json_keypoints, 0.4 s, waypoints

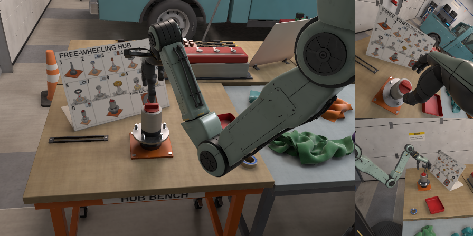R 630 -54 240, 0 1 -100, 84 -55 0, 83, tips 20 5 148, 31 107 150, 8 107 150, -13 49 80. Camera -103 557 774, 58 -59 -56, -68 -73 7
{"arm": {"points": [629.6, -55.0, 359.5, 586.8, -25.7, 239.7, 672.9, -82.0, 239.4], "thumb": [19.8, 5.3, 148.4], "index": [30.7, 107.4, 150.0], "middle": [8.1, 107.1, 149.8], "ring": [-13.1, 48.6, 79.7]}}

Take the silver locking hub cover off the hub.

{"arm": {"points": [627.8, -60.7, 357.7, 584.4, -32.1, 237.7, 671.1, -89.1, 237.6], "thumb": [19.8, 4.6, 148.3], "index": [30.8, 106.9, 149.6], "middle": [8.2, 107.2, 149.8], "ring": [-13.0, 47.9, 80.0]}}
